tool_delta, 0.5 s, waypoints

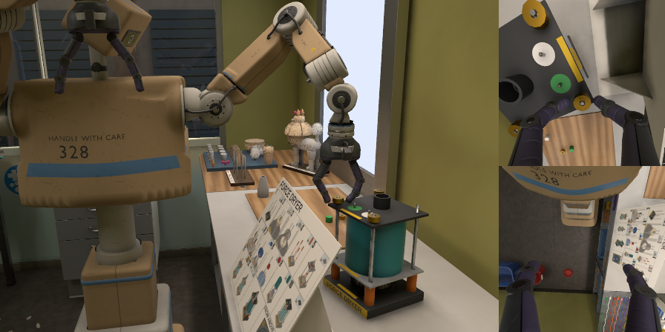R -287 52 823, 0 100 0, 99 0 17, 126, tips 0 -74 146, 0 74 147. L 206 334 956, 0 100 0, -100 0 -3, 36, tips 0 26 146, 0 -26 146. Base. Camera 576, 0 26 97, 100 2 0

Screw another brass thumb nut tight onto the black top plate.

R500500500 L499500500501500442499t500501500i500500500 B500500500
